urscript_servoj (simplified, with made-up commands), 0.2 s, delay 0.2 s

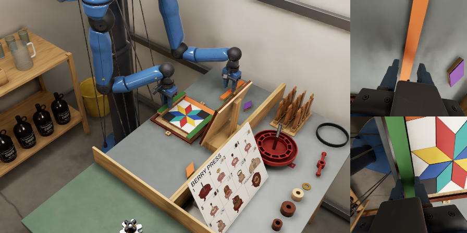R joints -43 -10 122 0 -112 -47, 284 -24 64, 0 0 -100, 100 0 0, 26. L joints 15 6 102 0 -109 73, 457 313 54, 0 0 -100, 100 -4 0, 43. Torso joints 744. Base. Camera 1226 -1112 1349, -46 56 -69, 77 64 0
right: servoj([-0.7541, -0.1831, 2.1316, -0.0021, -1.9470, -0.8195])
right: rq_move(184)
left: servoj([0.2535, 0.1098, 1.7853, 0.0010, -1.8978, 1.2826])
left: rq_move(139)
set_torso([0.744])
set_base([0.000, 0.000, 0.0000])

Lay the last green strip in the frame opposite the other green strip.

right: servoj([-0.7502, -0.1922, 2.1007, -0.0017, -1.9066, -0.8229])
right: rq_move(254)
left: servoj([0.2522, 0.1025, 1.7695, 0.0011, -1.8748, 1.2841])
